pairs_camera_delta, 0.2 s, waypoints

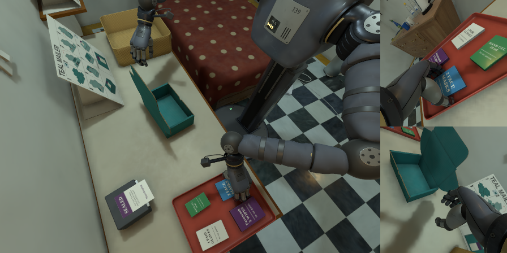R -193 -307 784, -3 48 88, -35 82 -46, 44, tips 15 18 124, 21 76 125, 4 76 125, -13 77 121, -27 78 110. L 157 235 670, -3 48 88, -40 -81 43, 77, tips 15 -1 124, 21 -93 125, 4 -94 125, -13 -94 122, -27 -91 108. Camera 1513, 3 -48 -88

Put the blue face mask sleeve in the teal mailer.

R: position x=-1 y=+1 z=+0 rotation rx=+0.1 ry=+0.1 rz=+0.0 grip=+1 thumb thumb_x=+0 thumb_y=+0 thumb_z=+0 middle middle_x=+0 middle_y=+0 middle_z=+0 ring ring_x=+0 ring_y=+0 ring_z=+0 little little_x=+0 little_y=+0 little_z=+0 | L: position x=+0 y=+2 z=+4 rotation rx=+0.4 ry=+0.1 rz=+0.1 grip=-6 thumb thumb_x=+1 thumb_y=-5 thumb_z=+0 index index_x=+0 index_y=+5 index_z=+0 middle middle_x=+0 middle_y=+6 middle_z=+1 ring ring_x=+0 ring_y=+5 ring_z=+0 little little_x=-1 little_y=+5 little_z=+1
